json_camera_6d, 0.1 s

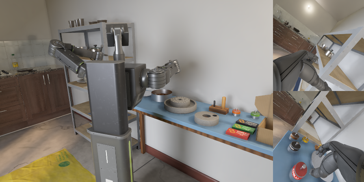R 3 -15 1645, -5 82 57, -30 -55 78, 42, tips 13 12 105, 20 66 105, 6 67 105, -8 34 55, -18 33 50. L -293 -305 1559, 43 -13 90, 90 14 -41, 81, tips 13 10 103, 18 -89 104, 3 -89 105, -11 -90 102, -24 -88 86. Base. Camera 556, -5 -96 -28
{"right": {"position": [0.003, -0.015, 1.645], "rotation": [-0.952, 0.130, -0.278, -0.302, -0.555, 0.775], "gripper": 0.042, "thumb": [0.013, 0.012, 0.105], "index": [0.020, 0.066, 0.105], "middle": [0.006, 0.067, 0.105], "ring": [-0.008, 0.034, 0.055], "little": [-0.018, 0.033, 0.050]}, "left": {"position": [-0.293, -0.305, 1.559], "rotation": [0.073, -0.982, -0.173, 0.902, 0.139, -0.410], "gripper": 0.081, "thumb": [0.013, 0.010, 0.103], "index": [0.018, -0.089, 0.104], "middle": [0.003, -0.089, 0.105], "ring": [-0.011, -0.090, 0.102], "little": [-0.024, -0.088, 0.086]}, "base": [0.000, 0.000, 0.000]}

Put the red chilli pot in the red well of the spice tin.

{"right": {"position": [0.002, -0.015, 1.646], "rotation": [-0.952, 0.131, -0.277, -0.302, -0.554, 0.775], "gripper": 0.042, "thumb": [0.013, 0.012, 0.105], "index": [0.020, 0.067, 0.106], "middle": [0.006, 0.067, 0.106], "ring": [-0.008, 0.034, 0.054], "little": [-0.018, 0.033, 0.050]}, "left": {"position": [-0.294, -0.304, 1.561], "rotation": [0.072, -0.982, -0.172, 0.902, 0.138, -0.410], "gripper": 0.081, "thumb": [0.013, 0.010, 0.103], "index": [0.018, -0.089, 0.104], "middle": [0.003, -0.089, 0.105], "ring": [-0.011, -0.090, 0.102], "little": [-0.024, -0.088, 0.086]}, "base": [-0.002, -0.004, 0.012]}
